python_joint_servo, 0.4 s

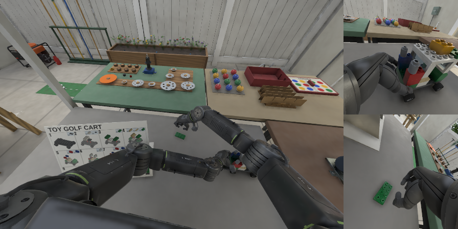R joints 55 11 -69 58 77 -52 -40, 568 30 819, -1 -1 -100, 28 96 -1, 12, tips 14 22 91, 14 57 91, 6 36 62, -8 34 55, -18 33 50. L joints 44 -3 -98 74 -14 -42 140, 420 -251 805, 1 -76 -64, -100 -2 0, 41, tips 13 -3 105, 13 -74 106, 6 -38 53, -9 -36 47, -18 -35 43. Torso joints 763. Base. Head 10 48. Camera 132 13 1431, 66 12 -75, 17 -98 0
right.servo_j([0.959, 0.196, -1.212, 1.018, 1.345, -0.900, -0.690])
right.gripper.move(0.012)
right.move_thumb(0.014, 0.022, 0.091)
right.move_index(0.014, 0.057, 0.091)
right.move_middle(0.006, 0.036, 0.062)
right.move_ring(-0.008, 0.034, 0.055)
right.move_little(-0.018, 0.033, 0.050)
left.servo_j([0.775, -0.051, -1.710, 1.300, -0.238, -0.731, 2.440])
left.gripper.move(0.041)
left.move_thumb(0.013, -0.003, 0.105)
left.move_index(0.013, -0.074, 0.106)
left.move_middle(0.006, -0.038, 0.053)
left.move_ring(-0.009, -0.036, 0.047)
left.move_little(-0.018, -0.035, 0.043)
torso.move(0.763)
base.move(0.000, 0.000, 0.000)
head.move(0.174, 0.839)

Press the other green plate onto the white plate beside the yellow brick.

right.servo_j([0.930, 0.186, -1.216, 0.996, 1.338, -0.872, -0.710])
right.move_thumb(0.014, 0.023, 0.091)
right.move_ring(-0.008, 0.033, 0.055)
left.servo_j([0.775, -0.050, -1.710, 1.301, -0.237, -0.732, 2.440])
left.gripper.move(0.025)
left.move_thumb(0.014, -0.016, 0.105)
left.move_index(0.013, -0.063, 0.105)
left.move_ring(-0.009, -0.035, 0.047)
